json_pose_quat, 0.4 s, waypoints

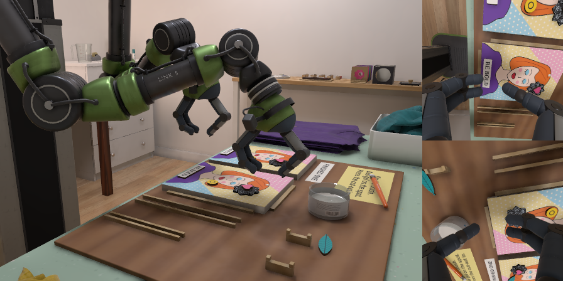R 568 53 858, 0 0 -100, -100 6 0, 39, tips 0 -29 129, 12 28 130, -12 28 131. L 368 137 892, 1 0 -100, 100 1 1, 28, tips 0 23 129, 12 -22 130, -12 -22 130. Base. Camera 807 -587 1101, -48 84 -25, 87 50 0
{"right": {"position": [0.568, 0.053, 0.858], "rotation": [0.001, 0.686, -0.728, -0.002], "gripper": 0.039, "thumb": [0.000, -0.029, 0.129], "index": [0.012, 0.028, 0.130], "middle": [-0.012, 0.028, 0.131]}, "left": {"position": [0.368, 0.137, 0.892], "rotation": [0.002, 0.705, 0.710, 0.002], "gripper": 0.028, "thumb": [0.000, 0.023, 0.129], "index": [0.012, -0.022, 0.130], "middle": [-0.012, -0.022, 0.130]}, "base": [0.000, 0.000, 0.000]}

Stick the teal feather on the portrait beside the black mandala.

{"right": {"position": [0.653, 0.004, 0.858], "rotation": [-0.001, 0.586, -0.810, 0.002], "gripper": 0.040, "thumb": [0.000, -0.028, 0.129], "middle": [-0.012, 0.028, 0.130]}, "left": {"position": [0.360, 0.161, 0.926], "rotation": [-0.001, 0.705, 0.709, 0.002]}}
